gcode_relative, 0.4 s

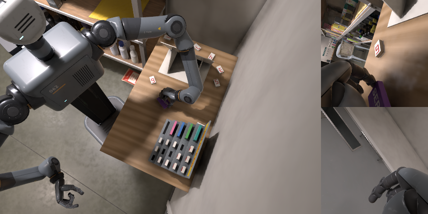R 420 -367 116, 87 44 -21, 47 -87 14, 23, tips 16 19 123, 26 74 125, 6 44 75, -13 40 67. L 354 305 46, -9 -46 -89, 99 -9 -6, 50, tips 15 -1 124, 28 -91 126, 6 -44 65, -13 -41 57. Base. Camera 614 -1 1145, -21 22 -95, 72 69 0

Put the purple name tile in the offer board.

T1 G91 G1 X0.0 Y0.0 Z0.0 A0.0 B0.0 C0.0 S23.6
T2 G91 G1 X17.1 Y-47.3 Z24.3 A15.7 B-7.1 C-9.7 S35.0
